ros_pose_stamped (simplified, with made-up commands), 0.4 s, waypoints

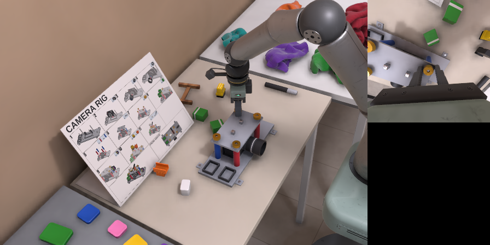R 506 -6 110, 0 0 -100, 50 -87 0, 32. Base. Camera -24 941 1063, 47 -57 -68, -83 -55 -10
pose: {position: {x: 0.5056, y: -0.0055, z: 0.1095}, orientation: {x: -0.967, y: -0.257, z: 0.000, w: 0.000}}
gripper: {position: 0.0322}
base: {forward: 0.0000, left: 0.0000, turn_left: 0.000}

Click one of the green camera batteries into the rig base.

pose: {position: {x: 0.5099, y: -0.0085, z: 0.1265}, orientation: {x: -0.964, y: -0.265, z: -0.008, w: 0.005}}
